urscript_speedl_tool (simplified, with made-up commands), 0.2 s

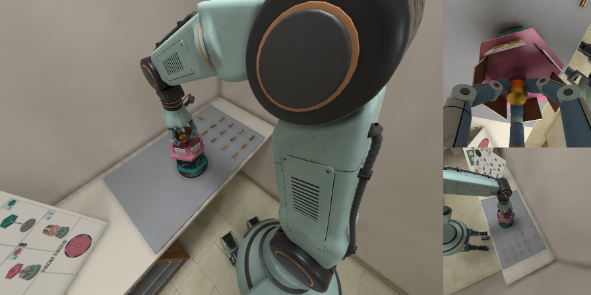R -145 433 363, 0 100 -2, 57 -1 -82, 23, tips 0 -19 146, 16 10 145, -18 10 146. Base. Camera 1498, 0 81 59, 100 0 0

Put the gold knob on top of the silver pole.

speedl(in_tool([-0.001, 0.000, 0.009, 0.00, 0.00, 0.00]), a=5)
rq_move(242)
set_thumb([0.000, 0.006, -0.006])
set_index([-0.006, -0.005, -0.006])
set_middle([0.004, -0.005, -0.005])
set_base([0.000, 0.000, 0.00])
